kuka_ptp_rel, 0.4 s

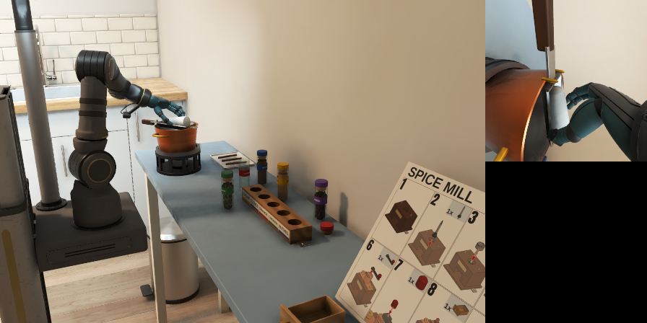R joints -15 6 54 111 -75 68 51, 372 288 180, 51 -55 -66, 79 60 12, 52, tips 13 6 104, 18 72 105, 4 69 105. Torso joints 463. Base. Camera -19 -1265 547, 36 88 -31, 92 -38 -1

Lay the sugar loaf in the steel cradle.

PTP_REL {A1 0.50, A2 -3.47, A3 0.35, A4 -3.50, A5 4.86, A6 0.62, A7 -6.08}
GRIP(48.5)
SET_thumb({thumb_x -0.1, thumb_y 6.9, thumb_z 0.2})
SET_index({index_x 0.0, index_y -3.7, index_z 0.9})
SET_middle({middle_x -1.0, middle_y -0.4, middle_z 0.4})
